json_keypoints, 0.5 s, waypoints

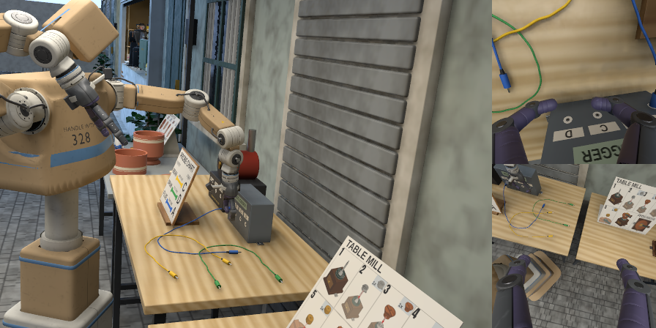R 289 -261 468, 48 35 -81, 67 -74 7, 126, tips 0 -74 146, 0 74 147. L 459 355 85, 2 13 -99, -45 89 11, 45, tips 0 31 130, 0 -30 131. Base. Camera 805 -1354 710, -17 96 -23, 98 19 9
{"right": {"points": [231.7, -303.2, 564.4, 240.1, -206.8, 462.5, 337.5, -315.2, 472.8], "thumb": [0.0, -74.4, 146.1], "index": [0.0, 73.6, 146.7]}, "left": {"points": [456.2, 339.3, 203.7, 444.5, 383.6, 88.2, 473.5, 325.9, 81.3], "thumb": [0.0, 31.1, 129.9], "index": [0.0, -30.5, 130.5]}, "base": [0.0, 0.0, 0.000]}

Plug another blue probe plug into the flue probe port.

{"right": {"points": [231.9, -304.1, 564.1, 240.2, -207.6, 462.4, 337.7, -315.9, 472.4]}, "left": {"points": [472.3, 221.4, 181.4, 489.4, 262.2, 65.2, 511.3, 201.1, 65.1], "thumb": [0.0, 30.6, 130.0], "index": [0.0, -31.1, 131.0]}, "base": [0.1, -0.2, 0.000]}
